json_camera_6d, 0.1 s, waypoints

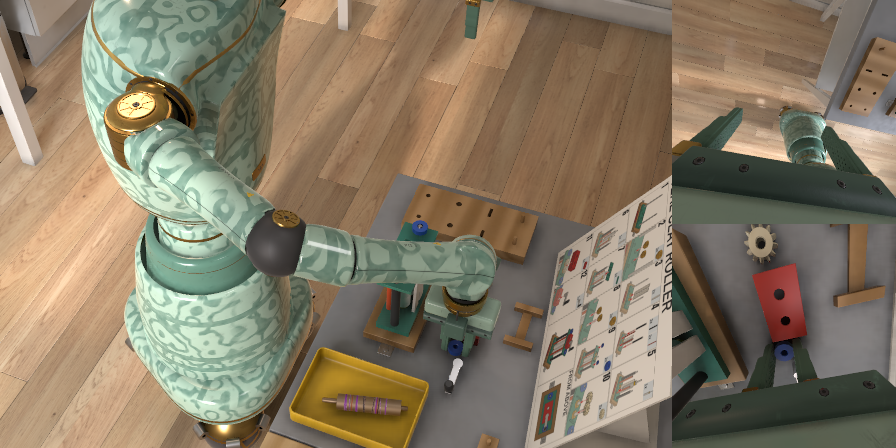R 198 199 1501, 1 67 75, 93 27 -25, 24. L 264 -387 1672, 2 66 75, -37 70 -61, 110. Base. Camera 1280, -2 -66 -75
{"right": {"position": [0.198, 0.199, 1.501], "rotation": [0.373, -0.694, 0.616, 0.928, 0.273, -0.254], "gripper": 0.024}, "left": {"position": [0.264, -0.387, 1.672], "rotation": [0.930, 0.265, -0.254, -0.366, 0.703, -0.610], "gripper": 0.110}, "base": [0.000, 0.000, 0.000]}

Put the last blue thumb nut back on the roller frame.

{"right": {"position": [0.196, 0.172, 1.470], "rotation": [0.373, -0.692, 0.618, 0.928, 0.275, -0.252], "gripper": 0.015}, "left": {"position": [0.264, -0.387, 1.672], "rotation": [0.931, 0.266, -0.251, -0.365, 0.706, -0.607], "gripper": 0.110}, "base": [0.000, 0.000, 0.000]}
